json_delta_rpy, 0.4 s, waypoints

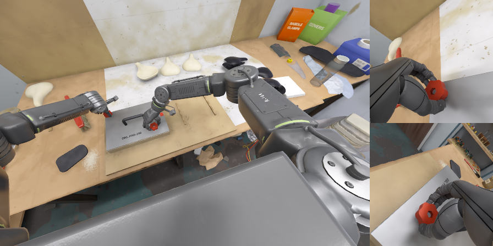R 479 31 81, 0 -1 -100, -21 98 -1, 32, tips 12 17 104, 21 62 105, 5 63 105, -8 34 54, -18 33 49. L 638 263 82, 0 0 -100, -86 -52 0, 33, tips 15 -17 104, 20 -62 105, 5 -62 105, -8 -33 55, -18 -33 49. Camera 119 -21 634, 50 -16 -85, -31 -95 0

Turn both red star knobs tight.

{"right": {"position": {"x": 0.1, "y": 0.7, "z": 0.4}, "rotation": {"roll": 0.3, "pitch": -0.1, "yaw": -34.9}, "grip": 0.21, "thumb": {"thumb_x": 3.0, "thumb_y": 25.0, "thumb_z": -7.0}, "index": {"index_x": -2.0, "index_y": -15.0, "index_z": -3.0}, "middle": {"middle_x": -1.0, "middle_y": -14.0, "middle_z": -4.0}, "ring": {"ring_x": 0.0, "ring_y": 0.0, "ring_z": -3.4}, "little": {"little_x": 1.0, "little_y": 0.0, "little_z": -2.0}}, "left": {"position": {"x": -0.4, "y": 1.8, "z": -0.3}, "rotation": {"roll": -0.1, "pitch": -0.3, "yaw": -33.2}, "grip": 0.20, "thumb": {"thumb_x": -1.1, "thumb_y": -26.0, "thumb_z": -8.3}, "index": {"index_x": -1.0, "index_y": 14.0, "index_z": -3.0}, "middle": {"middle_x": 0.0, "middle_y": 14.0, "middle_z": -5.0}, "ring": {"ring_x": 0.0, "ring_y": 0.0, "ring_z": -4.0}, "little": {"little_x": 0.9, "little_y": -0.1, "little_z": -3.0}}}
